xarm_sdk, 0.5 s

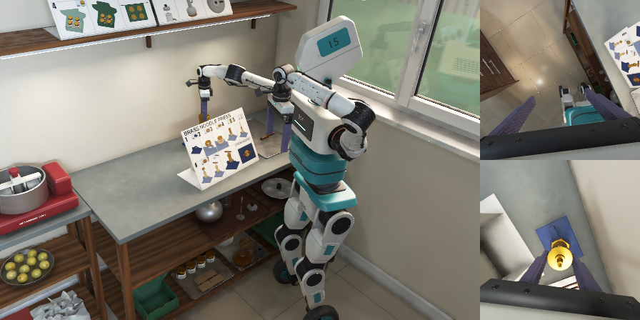R 400 -633 180, 0 0 -100, -16 -99 0, 60. L 333 167 452, 0 0 -100, 0 -100 0, 128. Base. Camera 956 1436 1222, -30 -80 -52, -94 33 5
right.set_servo_cartesian([400.3, -633.0, 179.9, -179.9, -0.2, -9.2])
right.set_gripper_position(396)
left.set_servo_cartesian([333.2, 167.1, 452.0, 179.9, 0.1, 0.1])
left.set_gripper_position(850)
base.move(0.0, 0.0, 0.0)

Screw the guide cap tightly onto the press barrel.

right.set_servo_cartesian([400.4, -632.9, 179.6, -179.9, -0.2, -75.5])
right.set_gripper_position(329)
left.set_servo_cartesian([333.1, 167.1, 452.0, 179.9, 0.1, 0.0])
base.move(-0.1, 0.0, 0.0)
